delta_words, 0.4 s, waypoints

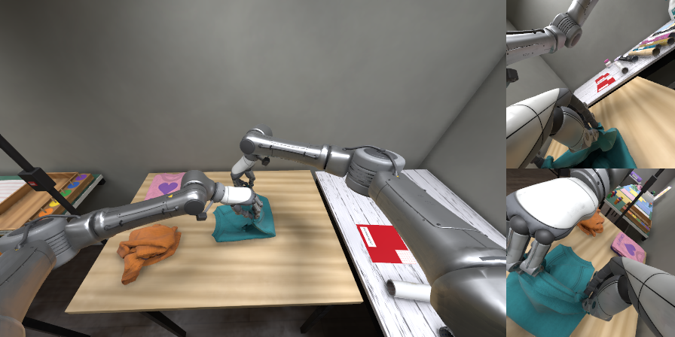R -20 548 524, 28 96 3, -95 28 -13, 2, tips 17 43 133, 24 61 135, 6 61 135, -11 56 131. L -3 547 388, 33 94 5, -93 33 -12, 0, tips 18 -45 132, 24 -62 135, 6 -62 135, -11 -58 131. Base. Camera 675, 0 65 76, 100 0 0

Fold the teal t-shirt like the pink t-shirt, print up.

R left 45 down 21 near 6 tipaway 1 tipright 3 close 2t501511496i499493498m500497499r500500500 L left 44 down 22 near 6 tipright 4 close 1t500492498i499506498m500503499r500500500 B500500500
